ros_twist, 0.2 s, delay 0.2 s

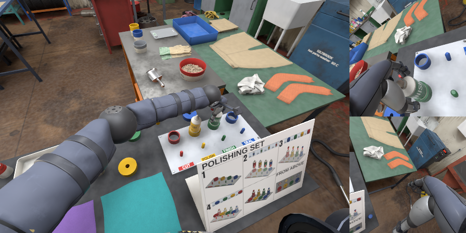R 290 -560 1262, 0 0 -100, 79 -61 0, 96, tips 15 -12 123, 21 106 124, 4 106 125, -13 107 122, -28 104 102. L 558 -250 947, 1 0 -100, -71 70 -1, 68, tips 15 -5 124, 24 -88 125, 7 -89 126, -10 -40 66, -22 -39 59. Base. Head -6 51. Camera 125 -8 1503, 62 -6 -78, -10 -99 0

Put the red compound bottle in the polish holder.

right_twist: {linear: {x: 0.000, y: 0.000, z: 0.000}, angular: {x: 0.00, y: 0.00, z: 0.00}}
right_gripper: {position: 0.096}
right_thumb: {thumb_x: 0.000, thumb_y: 0.000, thumb_z: 0.000}
right_index: {index_x: 0.000, index_y: 0.000, index_z: 0.000}
right_middle: {middle_x: 0.000, middle_y: 0.000, middle_z: 0.000}
right_ring: {ring_x: 0.000, ring_y: 0.000, ring_z: 0.000}
right_little: {little_x: 0.000, little_y: 0.000, little_z: 0.000}
left_twist: {linear: {x: -0.003, y: 0.001, z: 0.169}, angular: {x: 0.00, y: 0.00, z: 0.00}}
left_gripper: {position: 0.069}
left_thumb: {thumb_x: 0.000, thumb_y: 0.000, thumb_z: 0.000}
left_index: {index_x: 0.000, index_y: 0.000, index_z: 0.000}
left_middle: {middle_x: 0.000, middle_y: 0.000, middle_z: 0.000}
left_ring: {ring_x: 0.000, ring_y: 0.000, ring_z: 0.000}
left_little: {little_x: 0.000, little_y: 0.000, little_z: 0.000}
cmd_vel: {linear: {x: 0.000, y: 0.000}, angular: {z: 0.00}}
head: {pan: 0.00, tilt: 0.00}
